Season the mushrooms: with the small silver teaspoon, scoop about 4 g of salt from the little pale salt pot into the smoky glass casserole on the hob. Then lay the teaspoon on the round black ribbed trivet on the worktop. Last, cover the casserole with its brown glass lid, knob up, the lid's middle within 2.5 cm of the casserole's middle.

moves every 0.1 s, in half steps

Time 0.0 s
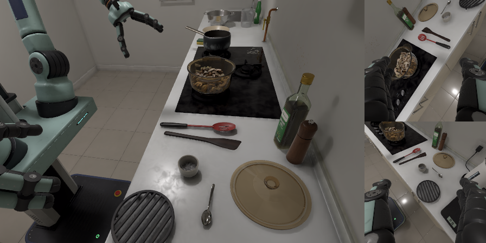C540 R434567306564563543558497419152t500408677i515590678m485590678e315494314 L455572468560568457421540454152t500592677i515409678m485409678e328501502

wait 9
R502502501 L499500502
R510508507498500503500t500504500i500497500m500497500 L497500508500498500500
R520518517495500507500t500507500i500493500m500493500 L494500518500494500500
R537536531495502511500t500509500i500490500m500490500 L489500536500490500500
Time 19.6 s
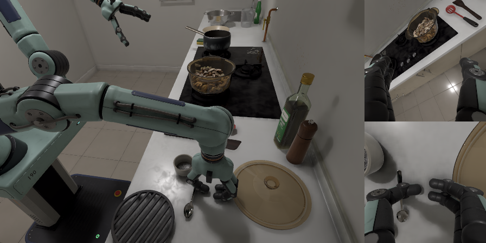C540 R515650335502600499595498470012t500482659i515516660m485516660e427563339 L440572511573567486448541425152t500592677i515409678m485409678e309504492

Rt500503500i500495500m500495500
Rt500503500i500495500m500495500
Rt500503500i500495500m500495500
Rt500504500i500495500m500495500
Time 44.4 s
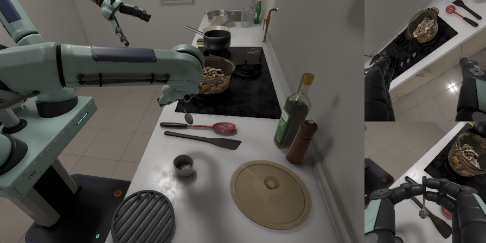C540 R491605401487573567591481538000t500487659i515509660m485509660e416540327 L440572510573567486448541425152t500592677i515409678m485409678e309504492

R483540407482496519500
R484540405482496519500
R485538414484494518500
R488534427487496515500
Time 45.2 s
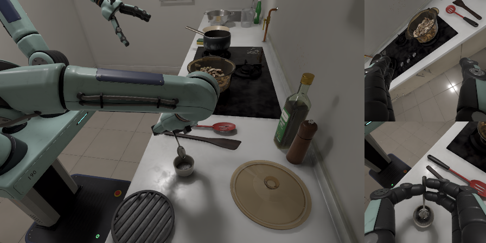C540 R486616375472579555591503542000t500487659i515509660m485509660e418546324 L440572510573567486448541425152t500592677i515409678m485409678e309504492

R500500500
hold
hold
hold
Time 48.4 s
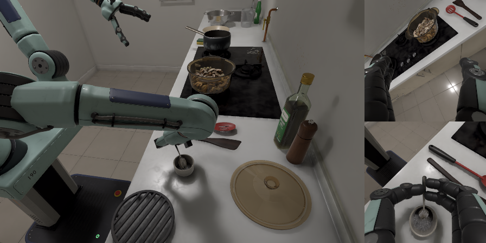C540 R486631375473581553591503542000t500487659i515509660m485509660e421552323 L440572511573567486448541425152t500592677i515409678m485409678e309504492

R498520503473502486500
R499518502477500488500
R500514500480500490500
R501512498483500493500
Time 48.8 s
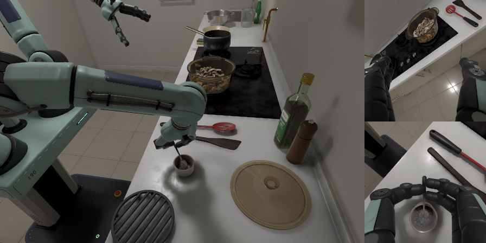C540 R486635375480590539591502542000t500487659i515509660m485509660e418544327 L440572511573567486448541425152t500592677i515409678m485409678e309504492

R502510497486500492500
R503508495487500494500
R501506498487500494500
R499506502486500492500
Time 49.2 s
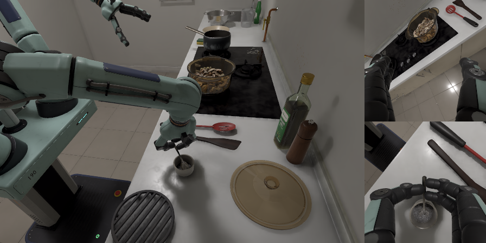C540 R486637375485594530591502541000t500487659i515509660m485509660e417541330 L440572510573567486448541425152t500592677i515409678m485409678e309504492

R495508507478500489500
R493510510470500486500e485466538
R492512514466500483500e483462552
R494510513466500483500
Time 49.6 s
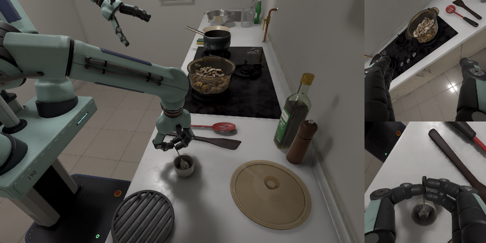C540 R485639376495599510591501541000t500487659i515509660m485509660e414534338 L440572510573567486448541425152t500592677i515409678m485409678e309504491

R494506513466500483500
R496502509464498482500
R489494505465492480500
R483486500467484481500
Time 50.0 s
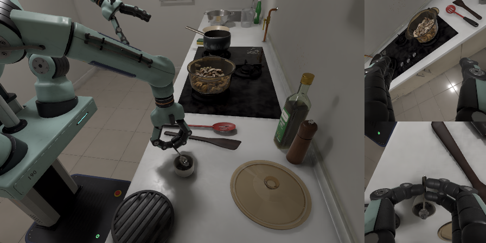C540 R484639377506599489590499543000t500487659i515509660m485509660e410527351 L440572511573567486448541425152t500592677i515409678m485409678e309504491

R477482494471478482500
R477482491474474484500
R486490492484482491500
hold
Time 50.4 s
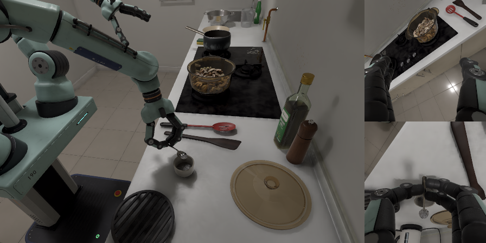C540 R481636375519595475582498557000t500487659i515509660m485509660e403520358 L440572511573567486448541425152t500592677i515409678m485409678e309504492

R501500498
hold
hold
hold
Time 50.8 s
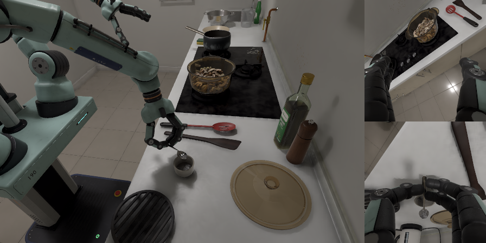C540 R481636375519595474582499557000t500487659i515509660m485509660e403520359 L440572511573567486448541425152t500592677i515409678m485409678e309504492

hold
R499496509500498500500
R496492519500496500500
R495486538500492500500
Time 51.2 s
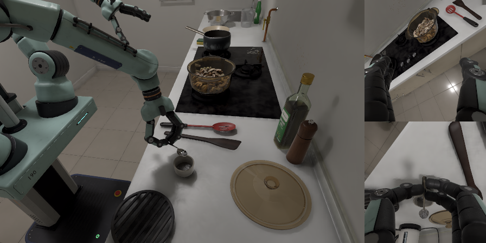C540 R480635378520595475581499558000t500487659i515509660m485509660e402519359 L440572511573567486448541425152t500592677i515409678m485409678e309504492

R493480554500488500500
R491472572500482500500
R488466585500480500500
R487464594501478498500
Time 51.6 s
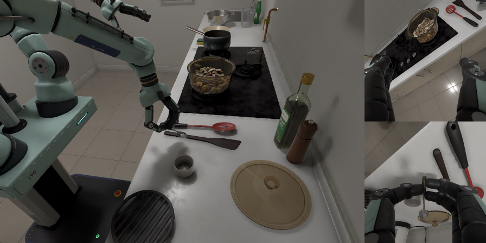C540 R479629393523595477573498568000t500487659i515509660m485509660e400518365 L440572511573567486448541425152t500592677i515409678m485409678e309504492

R489464595503478500500
R490464593502476501500
R490464593502478501500
R490464593500478500500
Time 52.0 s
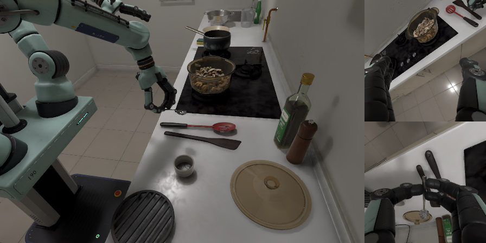C540 R477622411526595482562498578000t500487659i515509660m485509660e398518372 L440572510573567486448541425152t500592677i515409678m485409678e309504491

R491464592500478500500
R491464592502476501500
R494464591503476500500
R498466592503476500500
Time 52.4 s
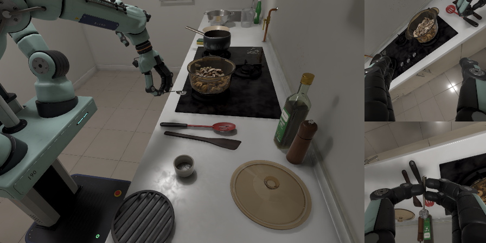C540 R475615430528595487548498587000t500487659i515509660m485509660e396520380 L440572511573567486448541425152t500592677i515409678m485409678e309504491

R505470590504478498500
R513474588505478496500
R523478585506476495500
R533484585508474496500
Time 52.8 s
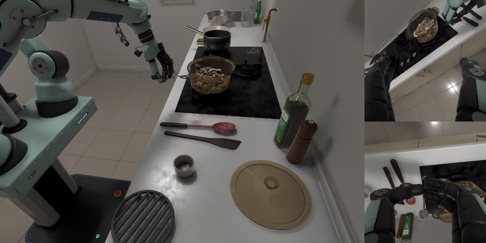C540 R477609449531595495533494594000t500487659i515509660m485509660e397526388 L440572511573567486448541425152t500592677i515409678m485409678e309504491

R541488583511476495500
R546492577515478493500
R544492569519482494500
R541488556522486496500
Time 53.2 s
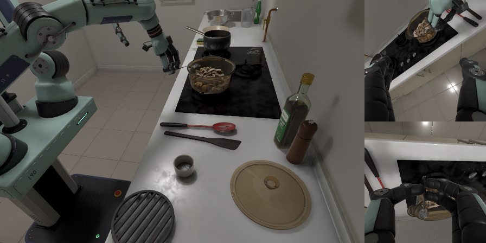C540 R487607468534594510517483597000t500487659i515509660m485509660e402537395 L440572511573567486448541425152t500592677i515409678m485409678e309504491

R538488549528492498500
R535488537534496500500
R531488529539500503500
R530484524541502505500
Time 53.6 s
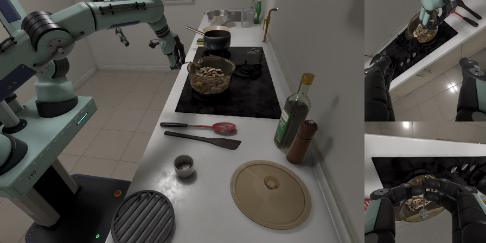C540 R493604476532589533515461591000t500487659i515509660m485509660e407542392 L440572511573567486448541425152t500592677i515409678m485409678e309504492

R530484524540504506500
R528484523540504506500
R525484520541506507500
R523484516539508511500
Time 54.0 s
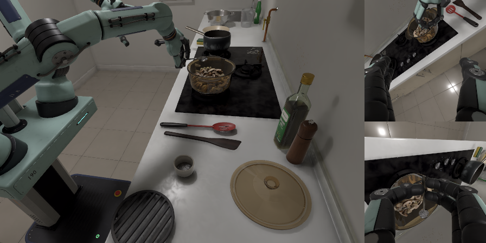C540 R499601481529579554521439577000t500487659i515509660m485509660e413545384 L440572511573567486448541425152t500592677i515409678m485409678e309504492

R521484515538508512500
R520484514536508516500
R516484512534510517500
R517484510534512517500
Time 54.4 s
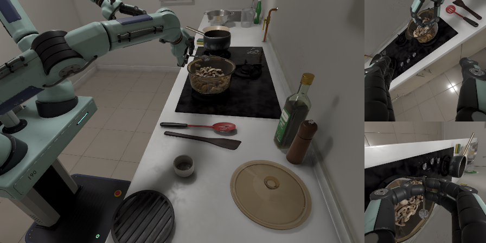C540 R503597485525567570533426558000t500487659i515509660m485509660e418551378 L440572511573567486448541425152t500592677i515409678m485409678e309504492

R517484510534512517500
R516486509534510517500
R517486507536510518500
R519486504533510519500
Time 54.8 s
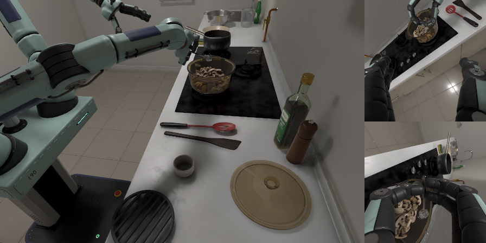C540 R506594487523551583548420536000t500487659i515509660m485509660e422556372 L440572511573567486448541425152t500592677i515409678m485409678e309504492

R519488504533510519500
R518486506534510517500
R518490503533510516500
R517490500528508515500
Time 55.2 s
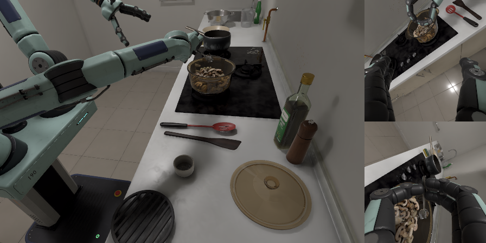C540 R509591488524536590558420517000t500487659i515509660m485509660e426564367 L440572511573567486448541425152t500592677i515409678m485409678e309504492

R514492500523508512500
R510494500517506507500
R506498499511502505500
hold
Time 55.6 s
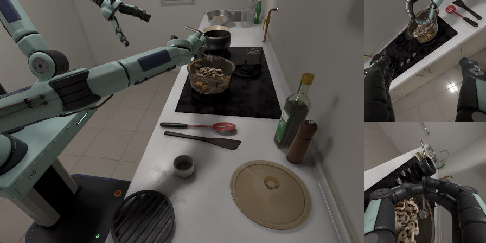C540 R512590488525527593564423504000t500487659i515509660m485509660e427570365 L440572511573567486448541425152t500592677i515409678m485409678e309504492

hold
hold
hold
hold
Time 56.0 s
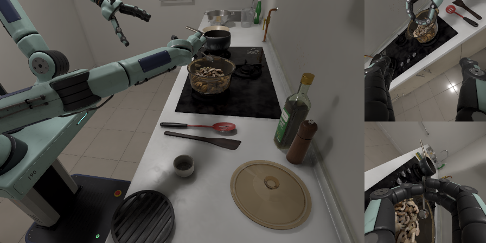C540 R512590488525526593565424504000t500487659i515509660m485509660e427570365 L440572511573567486448541425152t500592677i515409678m485409678e309504492

hold
hold
hold
hold
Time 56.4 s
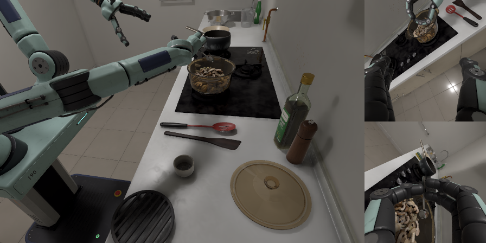C540 R512590488525526593564424504000t500487659i515509660m485509660e427570365 L440572511573567486448541425152t500592677i515409678m485409678e309504492

hold
hold
hold
hold
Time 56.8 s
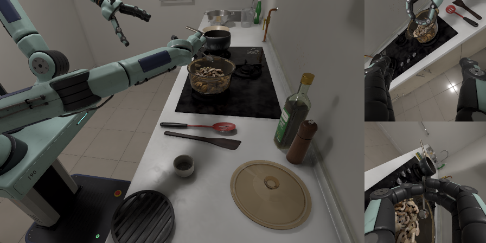C540 R512590488525526593564424504000t500487659i515509660m485509660e427570365 L440572511573567486448541425152t500592677i515409678m485409678e309504492

hold
hold
hold
hold
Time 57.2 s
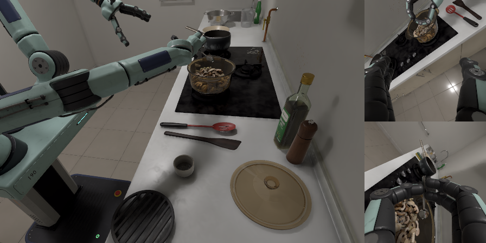C540 R512590488525526593564424504000t500487659i515509660m485509660e427570365 L440572511573567486448541425152t500592677i515409678m485409678e309504492

hold
hold
hold
hold
